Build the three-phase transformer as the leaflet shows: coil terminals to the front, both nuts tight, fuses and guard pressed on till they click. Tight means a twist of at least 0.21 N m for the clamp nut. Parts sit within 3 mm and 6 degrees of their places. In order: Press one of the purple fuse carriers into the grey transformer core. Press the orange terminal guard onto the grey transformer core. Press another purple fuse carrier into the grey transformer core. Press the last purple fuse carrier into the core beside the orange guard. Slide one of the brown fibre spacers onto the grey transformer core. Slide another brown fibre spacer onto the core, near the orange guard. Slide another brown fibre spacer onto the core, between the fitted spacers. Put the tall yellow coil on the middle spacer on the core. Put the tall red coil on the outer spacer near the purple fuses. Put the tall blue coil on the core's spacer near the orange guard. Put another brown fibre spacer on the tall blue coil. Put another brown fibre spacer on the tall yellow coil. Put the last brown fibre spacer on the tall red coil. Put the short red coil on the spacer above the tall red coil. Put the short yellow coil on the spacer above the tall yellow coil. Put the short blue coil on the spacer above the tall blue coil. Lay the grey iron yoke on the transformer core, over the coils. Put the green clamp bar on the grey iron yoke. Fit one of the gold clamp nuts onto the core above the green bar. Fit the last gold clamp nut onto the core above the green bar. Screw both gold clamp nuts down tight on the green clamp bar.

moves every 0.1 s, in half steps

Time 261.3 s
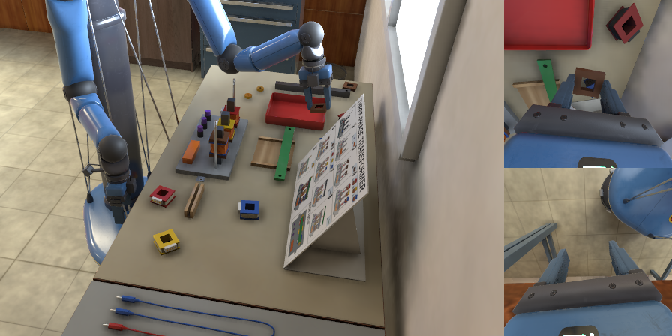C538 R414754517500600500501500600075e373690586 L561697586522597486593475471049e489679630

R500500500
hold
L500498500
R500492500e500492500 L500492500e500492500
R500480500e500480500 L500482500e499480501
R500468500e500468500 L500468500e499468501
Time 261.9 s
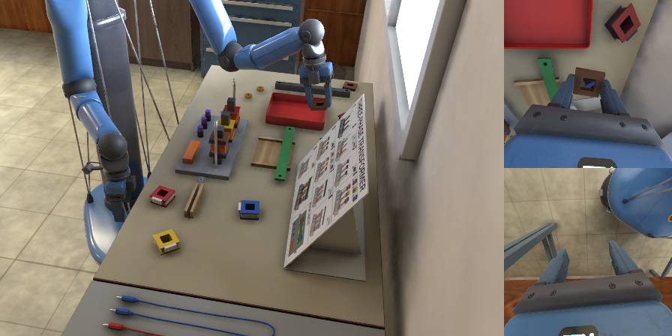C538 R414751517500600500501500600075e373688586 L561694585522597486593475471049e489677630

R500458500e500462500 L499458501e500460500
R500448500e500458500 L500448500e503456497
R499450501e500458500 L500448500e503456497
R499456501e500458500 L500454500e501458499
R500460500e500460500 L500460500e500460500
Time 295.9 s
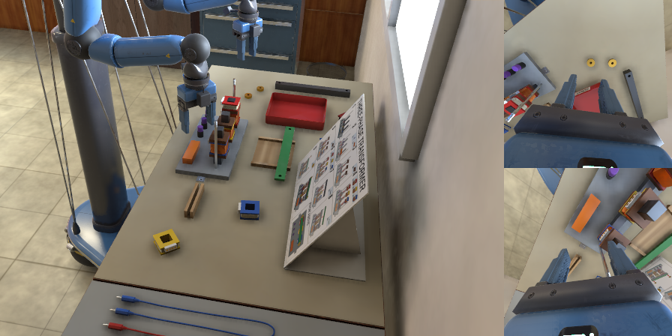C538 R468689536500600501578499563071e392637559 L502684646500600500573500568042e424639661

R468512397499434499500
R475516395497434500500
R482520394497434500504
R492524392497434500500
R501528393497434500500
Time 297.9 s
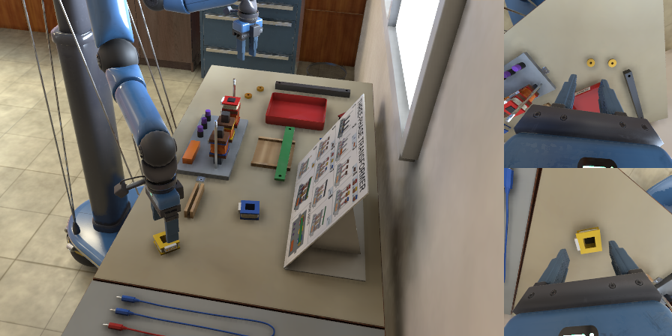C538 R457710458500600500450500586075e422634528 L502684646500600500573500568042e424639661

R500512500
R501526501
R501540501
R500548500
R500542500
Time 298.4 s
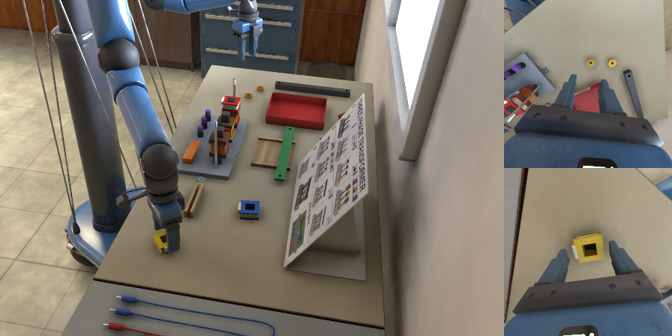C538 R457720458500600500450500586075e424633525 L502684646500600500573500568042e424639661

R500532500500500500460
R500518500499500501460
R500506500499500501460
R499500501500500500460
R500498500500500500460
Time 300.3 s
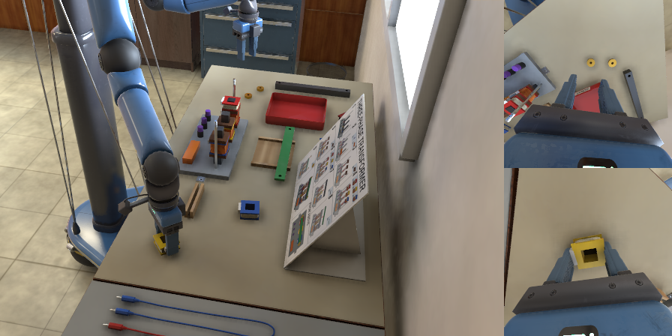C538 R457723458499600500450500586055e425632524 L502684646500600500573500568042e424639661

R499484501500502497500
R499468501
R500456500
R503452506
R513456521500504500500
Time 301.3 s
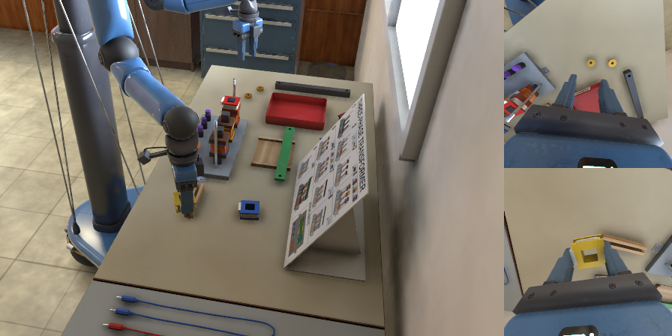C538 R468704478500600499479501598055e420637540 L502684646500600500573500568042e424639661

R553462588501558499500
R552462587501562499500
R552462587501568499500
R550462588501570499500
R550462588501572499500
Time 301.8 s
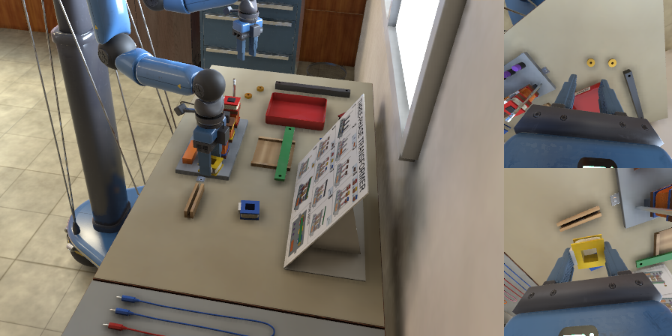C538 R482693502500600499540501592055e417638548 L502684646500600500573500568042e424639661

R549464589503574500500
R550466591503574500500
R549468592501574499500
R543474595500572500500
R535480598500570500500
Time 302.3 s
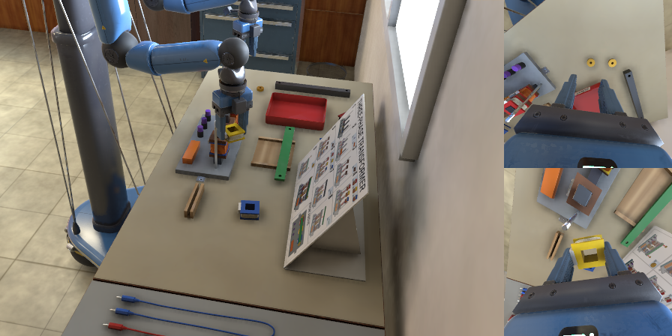C538 R494685527499600499589501545055e419638551 L502684646500600500573500568042e424639661

R519490602501566499500
R499502605501560499500
R482510605501556499500
R471514599501550499500
R467514586503540500500
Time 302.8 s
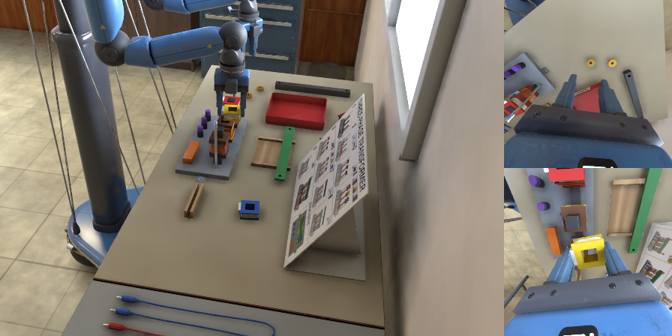C538 R491686555500600499600500494055e413639554 L502684646500600500573500568042e424639661

R470512572503530500500
R478510552501518499500
R486506534
R494502517501502501500
hold
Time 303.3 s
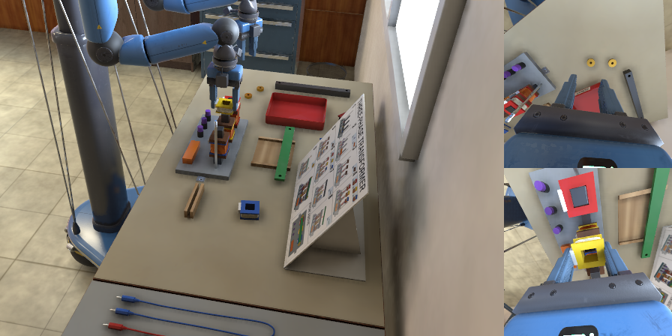C538 R486688565499600500599500483055e408639554 L502684646500600500573500568042e424639661

hold
hold
R499506499
R499512499500498497500
R499518499
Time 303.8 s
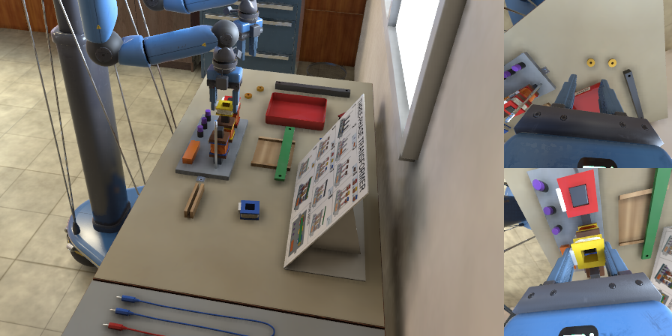C538 R486690565500600500599499484055e408639554 L502684646500600500573500568042e424639661

R499520499
R500514500
hold
hold
hold
R499508501
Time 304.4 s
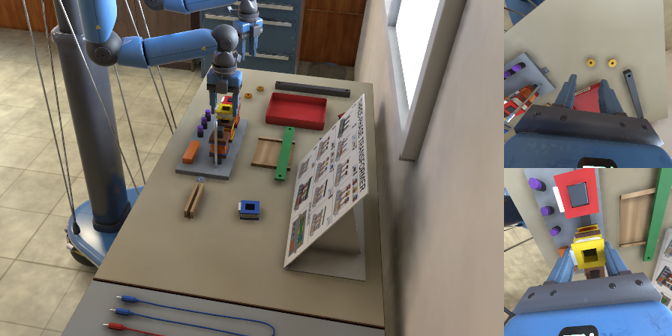C538 R486693565501600500599499484055e407639554 L502684646500600500573500568042e424639661

R499518501
R500522500
R500520500500500500516
R500512500
hold
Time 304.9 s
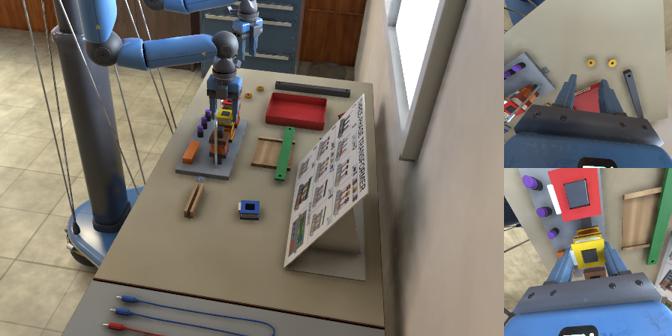C538 R486698565500600500599500484055e407639554 L502684646500600500573500568042e424639661

R499502499
hold
hold
R500496500
R500486500
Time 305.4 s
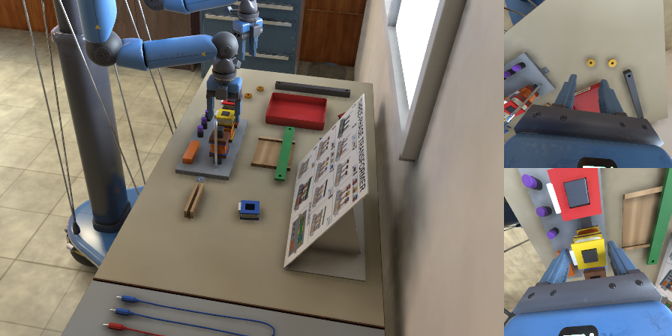C538 R486698565500600500599500484071e407639554 L502684646500600500573500568042e424639661

R500474500
R501466499
R503464494
R513472479
R521484459
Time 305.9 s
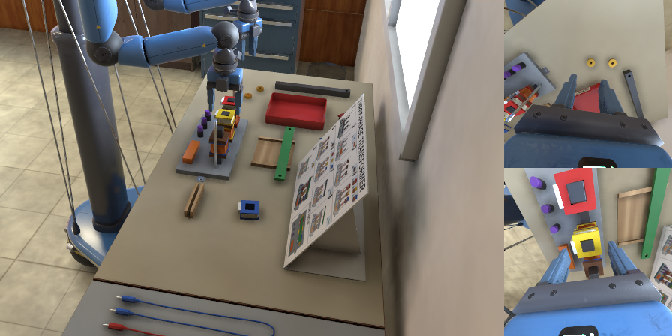C538 R487690563501600500599499484071e408639554 L501684646500600500573500568042e424639661

R531490438501498501500
R539494422500496500500
R540498413499496501500
R539504408499494501504
R536510405499494499500
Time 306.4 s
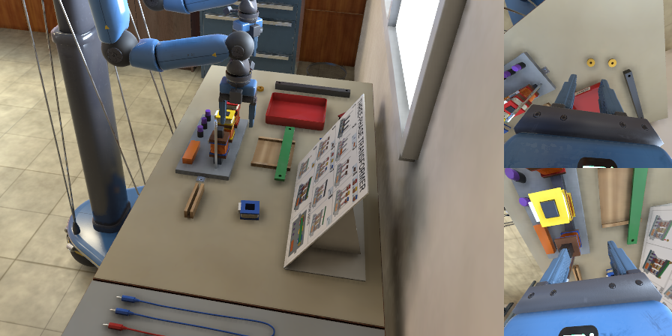C538 R497689542499600501599501487071e419638553 L502684646500600500573500568042e424639661

R532516404499494499500
R526524404500492500500
R522532405499492499500
R517536407497494500500
R515540410497494500500
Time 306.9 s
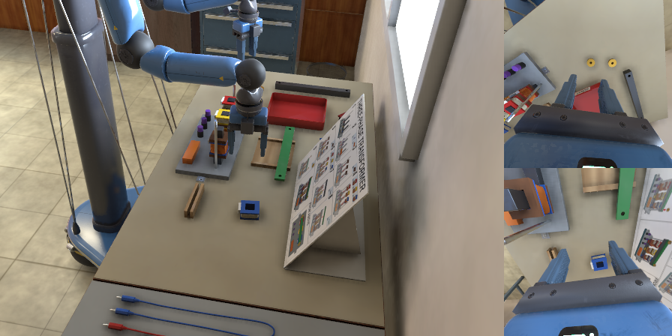C538 R504696516500600501600500493075e431636545 L502684646500600500573500568042e424639661

R510544411499494499500
R508544414500494500500
R505540425
R502534439497498500500
R500526455
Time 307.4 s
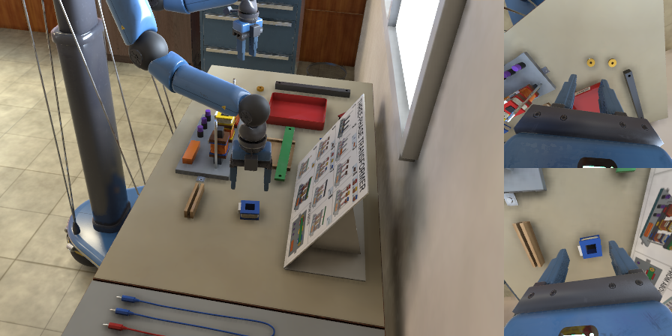C538 R506708494499600501600501498075e440631535 L502684646500600500573500568042e424639661

R502516470
R500508486
hold
hold
R499512501
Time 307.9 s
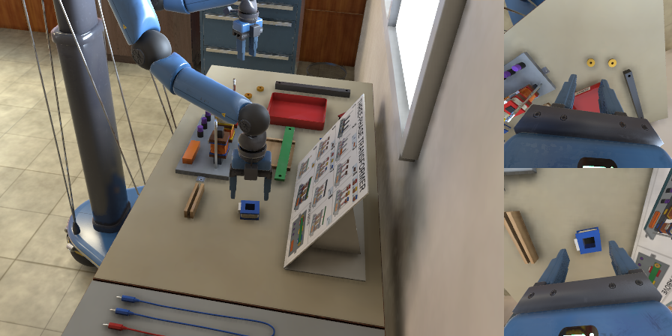C538 R507710490499600500600501498075e442630532 L502684646500600500573500568042e424639661

R499526501
R500540500501498499500
R500548500500498497500
R499544499
R500532500500500500460
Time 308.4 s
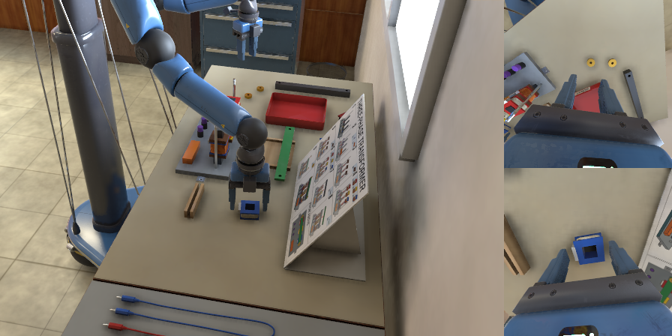C538 R506721490500600500600500499075e446628530 L502684646500600500573500568042e424639661

R500516500500500500460
R500506500500500500460
R500500500500500500460
R500498500499500499460
R500498500499500499490
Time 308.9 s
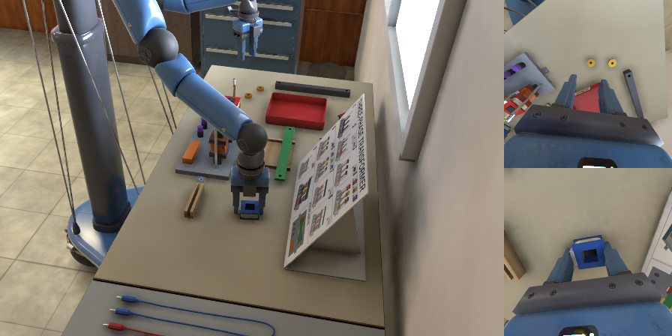C538 R506723490500600500600500499055e447627529 L502684646500600500573500568042e424639661

R500498500500500500490
R500498500500500500490
hold
hold
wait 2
R499486501501502501500
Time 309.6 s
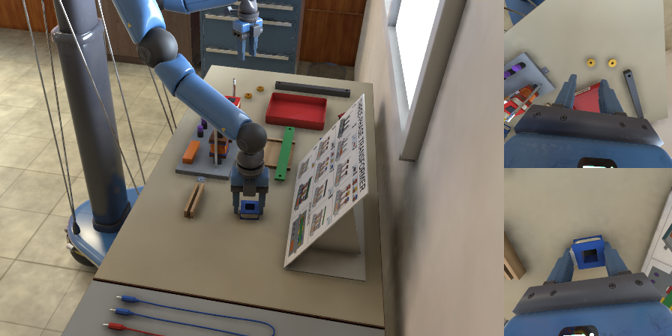C538 R506723490500600500600500498055e447627529 L502684646500600500573500568042e424639661

R499474501
R499464501
R500458506
R501462521
R501468541500496500500
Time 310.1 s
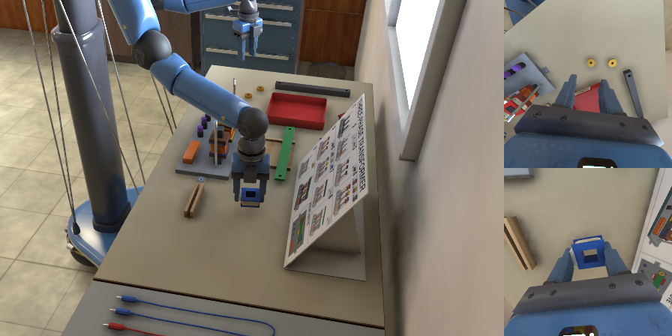C538 R506713493500600500600500498055e442630533 L502684646500600500573500568042e424639661

R502466562500494500500
R504462578500490500500
R501462586500488500500
R498462592500486500500
R502464593501486501500
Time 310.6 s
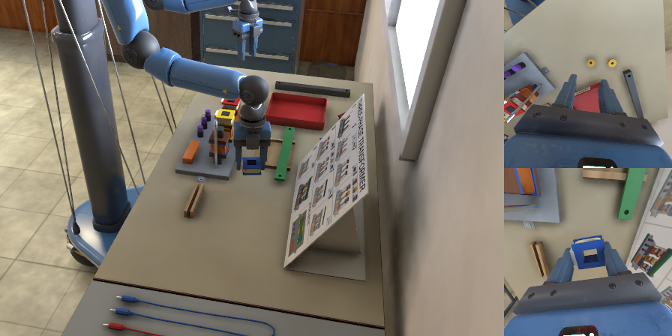C538 R507703516500600499600500509055e433635544 L502684646500600500573500568042e424639661

R505468591501488501500
R507472581501490501500
R507478567501492501500
R505484548501496499500
R503490531
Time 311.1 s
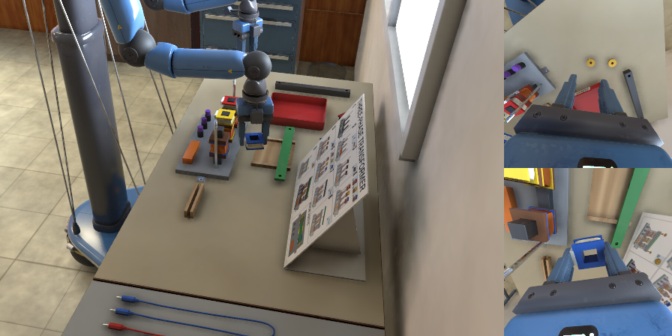C538 R508697534500600500599500516055e430636550 L502684646500600500573500568042e424639661

R501496516
R500498506
hold
hold
hold
B500502493
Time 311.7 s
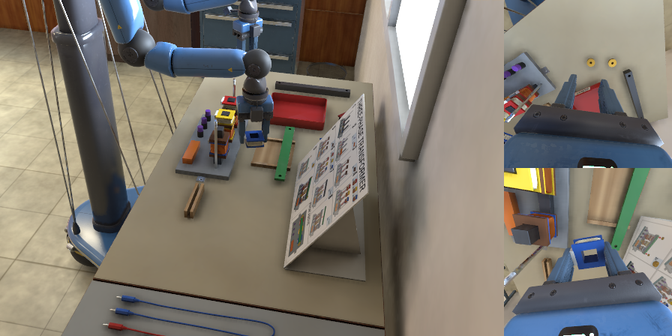C538 R508697535500600500599500516055e429637550 L502684646500600500574500568042e424639661

B499504479
B498507465
B497510453
B497512442
B497513434
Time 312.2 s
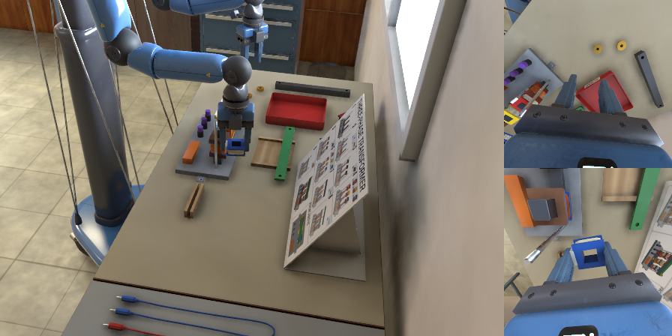C538 R493696523500600500600500499055e420637551 L506684633500600500584500554042e431639661

B497514430
B497515429
B497514431
B497513436
B498511444
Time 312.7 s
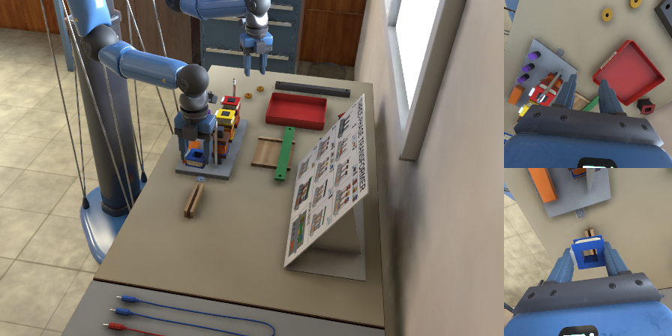C538 R468697510500600500596500473055e404637555 L509684613500600500595500531042e443639659

B498509455
B499506468
B499503483
hold
hold
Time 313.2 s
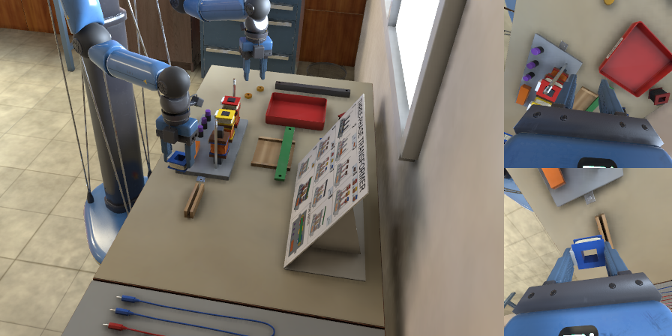C538 R460697506500600500594500465055e398637558 L508684606500600500597500523042e448639657

hold
R499494516 L507502510
R497488531 L518504521500498500500
R498486552500496500500 L530506536500490500500
R504484572500494500500 L539508548500482500500
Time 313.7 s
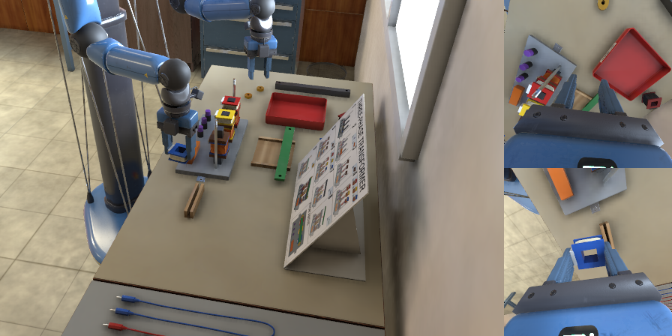C538 R459694515500600500594500467055e395637561 L513685612500600500596500528042e448639657

R512484589500490500500 L552512561500470500500
R522482599500488500500 L560514570501458499500
R535478598501486501500 L563514575501450499500
R546476589503486500500 L565516577500446500500
R553478574501488499500 L567516577501442499500
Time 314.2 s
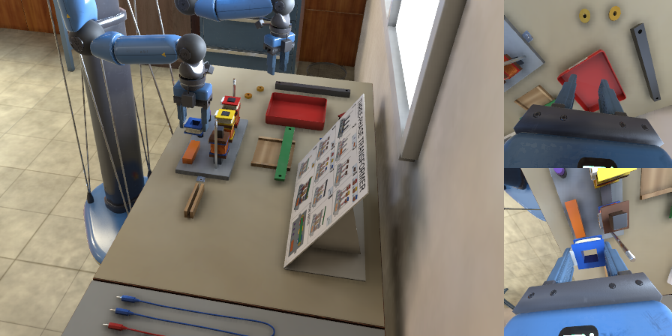C538 R468689540500600500598500479055e392638567 L530689632499600499575501566042e452639654

R553482554500492500500 L567516577501440499500
R554490526501494501500 L567516577501440499500
R551500503503496500500 L565516577501442499500
R544506493501498499500 L565516574501448499500
R534506489 L563514572503454500500
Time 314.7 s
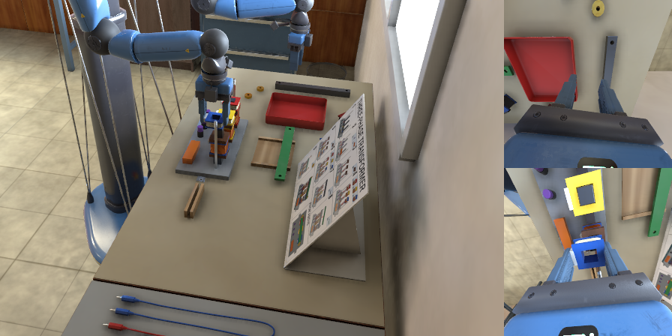C538 R481688545500600500598500483055e403636565 L547694653500600500531500595042e466638654

R517502492 L556512565503464500500
L545510554500476500500
R499498501 L532508538499488499500
L521506524501496499500
L510502513
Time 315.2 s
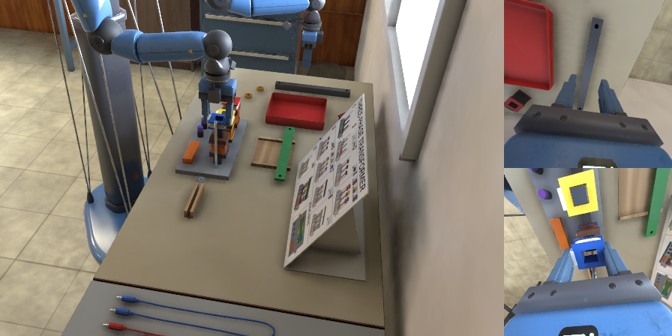C538 R482689544500600500598500483055e405636565 L557697664500600500516500599042e477635657

hold
hold
hold
L500500500
hold
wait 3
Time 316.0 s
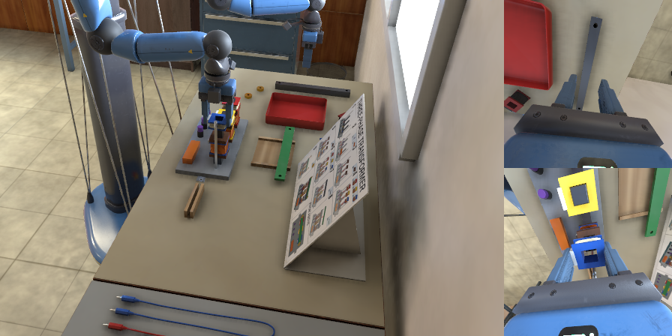C538 R482689544500600500598500483055e405636565 L557697665500600500516500599042e478635657

R499504501500498500500
R500510503500496500500
R500518503
R500520500
R500512500
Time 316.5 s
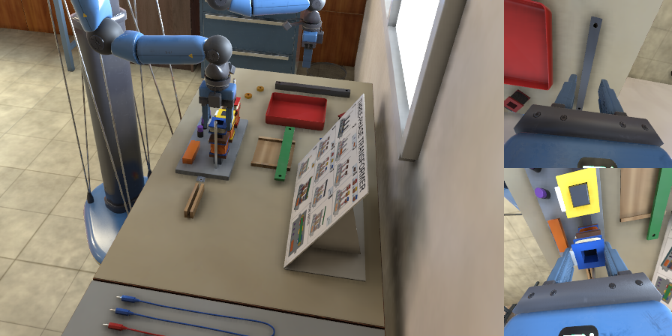C538 R483693544500600500599500484055e405636565 L557697665500600500516500599042e478635657

hold
hold
hold
L503510500
L507524499
L513538496
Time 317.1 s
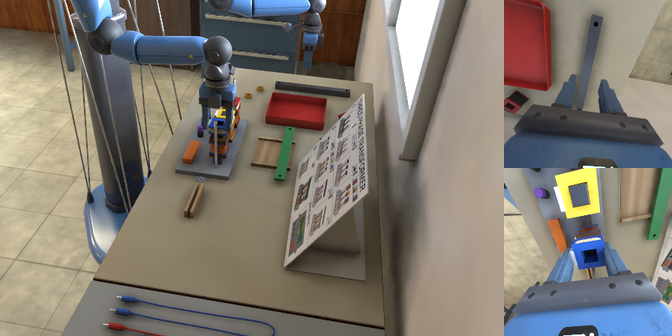C538 R483693544500600500599500484055e405636565 L558700664500600500516500599042e479634657

L520548494
L525560494499500499500
R499502501 L528566494
R499510501 L521564496
R499518499 L513556496
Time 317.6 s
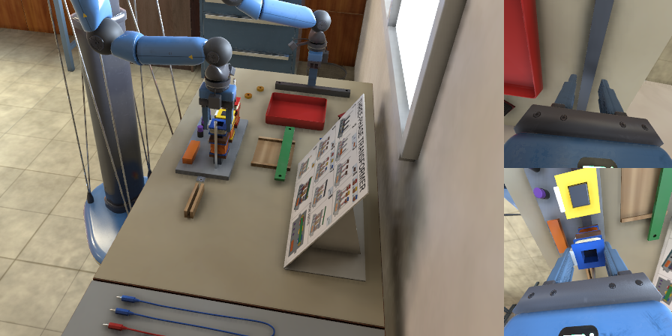C538 R483694544500600500599500484055e405636565 L564716663500600500516500599042e489630658

R499522499 L504542499
R499520501500500500516 L500528500500500500460
R499512501 L500514500500500500460
L500504500500500497460
L500500500500500497460
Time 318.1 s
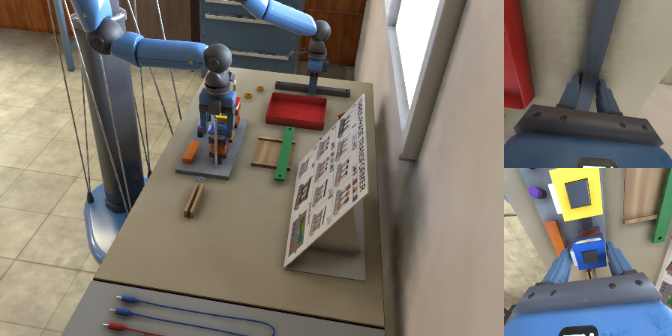C538 R482698544500600500599500484070e405636565 L565723663500600500516500599027e494628658

L500500500500500500500
L500500500
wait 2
R501484499 L500488500
R501468499 L500474500500500503500
R500446497500502500500 L501454499
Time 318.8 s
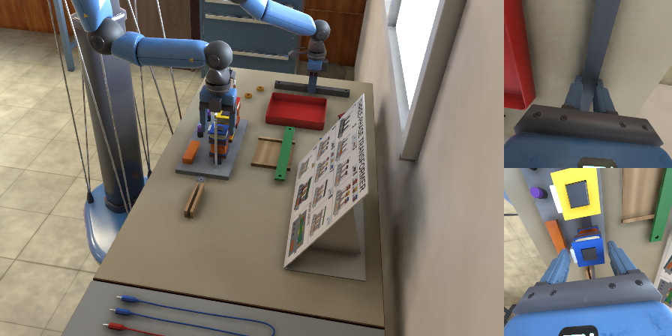C538 R483695544500600500599500484071e405636565 L565722663499600500516500599024e493629658

R496430496500504500500 L497440494
R489424489500510500500 L480434480501496499500
R480426480500516500500 L466438463501488499500
R472444463500520500500 L454446445499482499500
R465466447500522500477 L444452432499476499500
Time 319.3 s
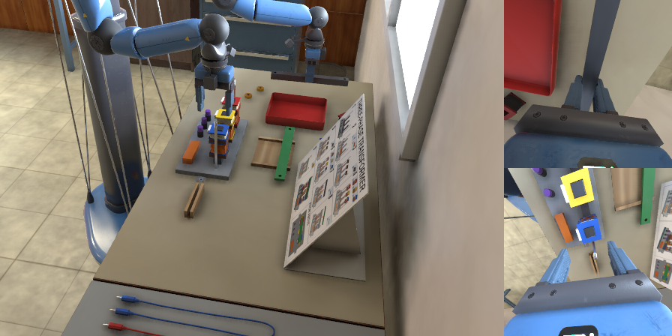C538 R480676540500600500596500473071e405636564 L559708655500600500508500600024e480634655

R454484430500528500500 L440454425500470500500
R447498418500534500500 L438456423500466500500
R445510413500536500500 L440458425500466500500
R448522413499536501500 L442462428500466500500
R452536415499536501500 L447462432500466500500
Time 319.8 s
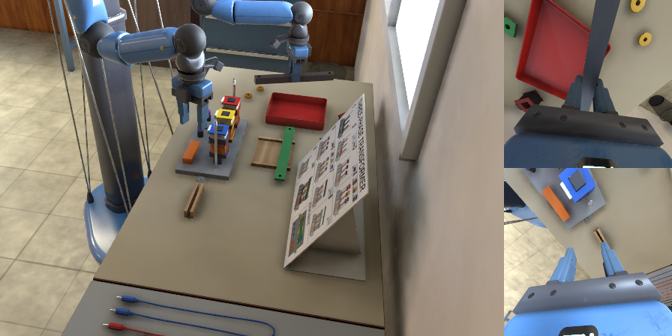C538 R467677518500600500583500445048e401636559 L542698635500600500476500597024e464638652

R459546416500536500500 L449464435499466501500
R465554416499534499500 L451466436497466500500
R468560419497532500500 L451466436499466499500
R474558428499526501500 L451466436500464500500
R481548440497518500500 L454466436500464500500
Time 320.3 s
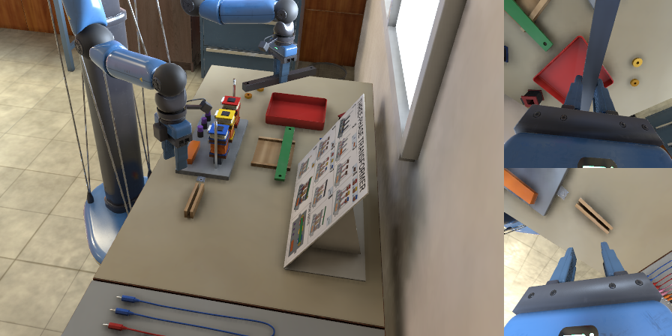C538 R458692496500600501563501422048e402635552 L529690617500600500444500583024e457639652

R488536456497510500500 L454466436499466501500
R492524472499506499500 L454466436499466501500
R494510486 L452466435500466500500
L452466432499466499500
L451464430497466500500
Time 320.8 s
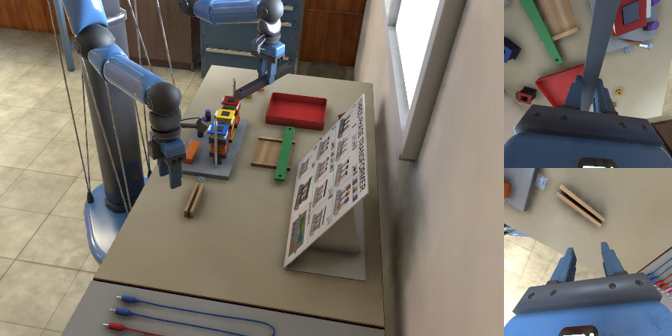C538 R456697489500600500558500419048e403634548 L516683600500600500420500560024e456639650

L448464428499466501500
L444466423500466500500
L440470419499466499500
L434474419497468500500
L433478420499472501500
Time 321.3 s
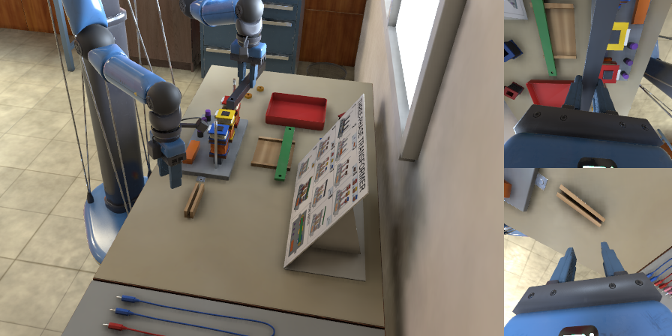C538 R456697489500600500558500419048e403634549 L501677579500600500405500530024e458638644

L435486432499478501500
L444492443497484500500
L458498463500492500500
L472498474500496500500
L486496489
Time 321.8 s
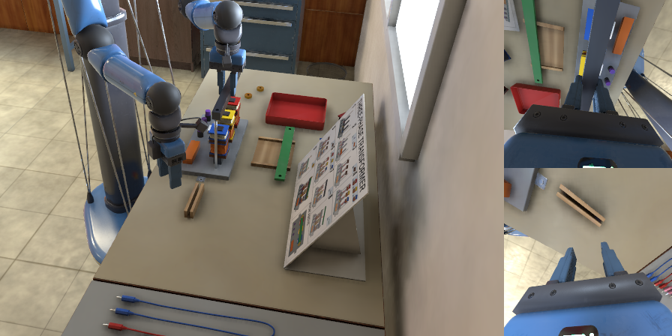C538 R456697489500600500558500419048e403634549 L488677566500600500401500516024e458637637

L494492497
hold
hold
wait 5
L497494500
L497498500
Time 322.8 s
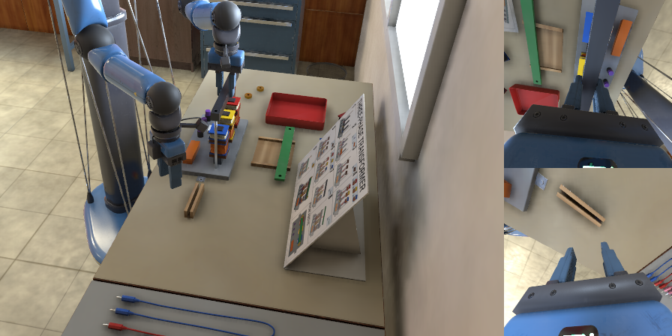C538 R456697489500600500558500419048e403634549 L487677565500600500401500516024e458637637

L497506500
L499512501
L499506501
hold
L499490501
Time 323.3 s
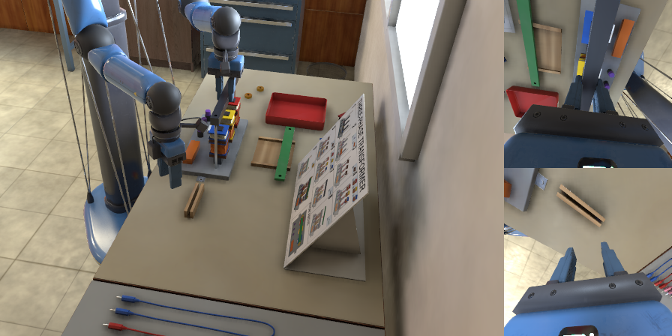C538 R456697489500600500558500419048e403634549 L487681565500600500401500516024e458637638

hold
hold
L499492501
L499484501
L499468501
L497464500497500500500
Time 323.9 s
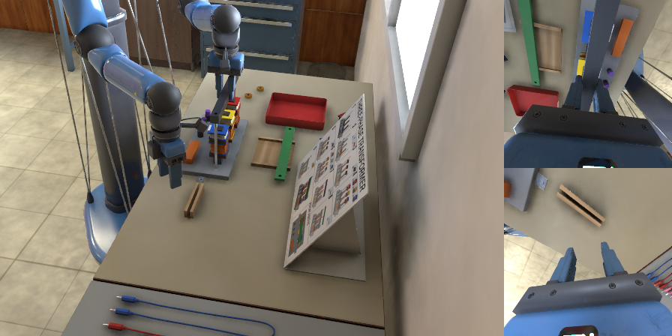C538 R456697489500600500558500419048e403634549 L487678565500600500401500516024e458637638

hold
L497494503497500500500
L499502501
L499508501
L499512501
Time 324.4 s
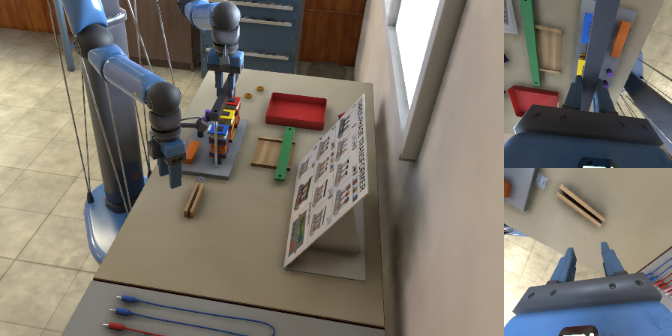C538 R456697489500600500558500419048e403634549 L487678565500600498401500517024e457637639

L497510500
hold
hold
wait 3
L496490501
hold
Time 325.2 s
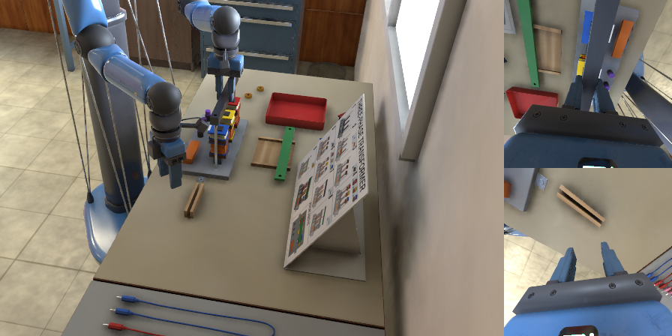C538 R456697489500600500558500419048e403634549 L487681565500600498401500516024e457637639

hold
L497498500
L497506497
L499508499
L497504500
